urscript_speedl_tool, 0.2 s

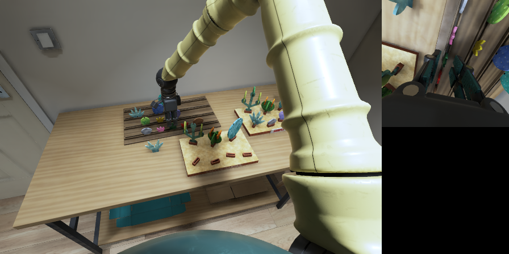R -95 620 662, 0 100 1, -26 -1 97, 31. Base. Camera 701, 0 71 70, 100 0 0

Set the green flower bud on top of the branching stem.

speedl(in_tool([-0.009, -0.001, 0.105, 0.00, 0.00, 0.00]), a=5)
rq_move(184)
set_base([0.000, 0.000, 0.00])
